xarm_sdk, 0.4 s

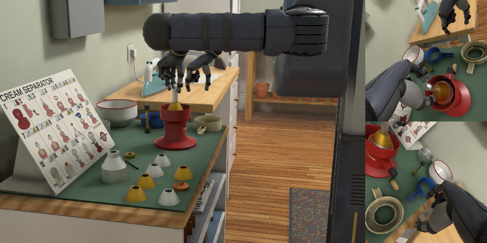R 425 -413 158, 0 -1 -100, 92 40 0, 37, tips 15 11 125, 15 83 126, 7 43 74, -10 40 66, -21 39 60. L 463 -163 209, -1 0 -100, -61 79 1, 40, tips 15 -19 124, 24 -74 125, 6 -74 125, -10 -40 66, -22 -40 59. Base. Camera 156 1319 517, 18 -95 -27, -98 -19 0
right.set_servo_cartesian([425.2, -413.2, 158.4, -179.8, 0.5, 113.5])
right.set_gripper_position(329)
right.move_thumb(15.3, 10.9, 124.6)
right.move_index(15.2, 82.6, 125.6)
right.move_middle(6.5, 43.5, 74.0)
right.move_ring(-9.7, 40.1, 65.9)
right.move_little(-21.2, 39.5, 59.6)
left.set_servo_cartesian([463.5, -163.3, 209.1, 179.7, -0.4, -142.1])
left.set_gripper_position(352)
left.move_thumb(14.8, -19.4, 124.3)
left.move_index(23.8, -74.1, 125.0)
left.move_middle(6.3, -74.2, 125.4)
left.move_ring(-9.6, -40.4, 65.7)
left.move_little(-21.7, -39.6, 59.2)
base.move(0.0, 0.0, 0.0)

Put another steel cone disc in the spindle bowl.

right.set_servo_cartesian([425.1, -413.1, 158.5, -179.8, 0.5, 113.5])
right.set_gripper_position(328)
right.move_thumb(15.3, 11.1, 124.6)
right.move_index(15.5, 82.8, 125.6)
right.move_middle(6.5, 43.7, 73.4)
right.move_ring(-9.8, 40.0, 65.8)
right.move_little(-20.9, 39.5, 59.3)
left.set_servo_cartesian([465.8, -130.5, 250.0, 180.0, -0.1, -141.9])
left.set_gripper_position(236)
left.move_thumb(15.3, -29.2, 123.9)
left.move_index(23.3, -66.7, 125.1)
left.move_middle(6.3, -65.4, 125.5)
left.move_ring(-9.7, -40.4, 65.7)
left.move_little(-21.6, -39.6, 59.3)
